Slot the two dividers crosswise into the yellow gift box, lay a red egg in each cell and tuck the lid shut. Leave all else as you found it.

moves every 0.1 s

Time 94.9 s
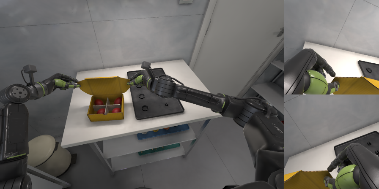C546 R486601372419554522526500597002t515533624i516558626m507544574r490540566l478539559e590584311 L425599368577554534541500409001t515465625i516441626m506456574r490460566l479461560e408610263 E487546

R487498497t500504500i501493499 L514499500t500495500i501506500
R492498497t500504500i501494499 L509499499t500494500i501506500
R498499499t500505500 Lt500494500i501506500
Rt500505500 Lt500496498i500504498m500500499l500500499
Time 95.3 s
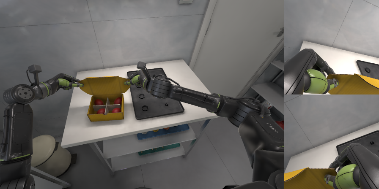C546 R483601372419554522526500596000t515537625i517552626m507544574r490540566l478539559e586585312 L427599368576554535541500409000t515460625i516446626m506456574r490460566l479461560e410611263 E487546

Rt500501499 Lt501494497i501507497m500500497r500500497l500500497
Rt501505498i501493498m500500498r500500498l501500499
Rm500500497r500500497l501500497 Lt501493498i501507498m500500497r500500497l500500497
Rt500506498m500500497 Lm500500497r500500497l500500498
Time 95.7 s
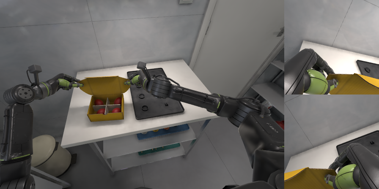C546 R483601372419554522526500597000t515537624i517551625m507544571r490540564l479539557e586585312 L428599368576554535541500409000t515460624i516447625m506456571r490460562l479460556e410611263 E487546

R500499496500503500500m500500497r500500497l500500498 L500499497500497500500m500500497l500500498
R500500492500509500500m500500497r500500497l500500498e492505501 L501500493500491500500e509509493
R499501488500514500500m500500497 L503500489500486500500m500500497r500499498l500499498e515514488
R498501485500517500500 L505500487500483500500
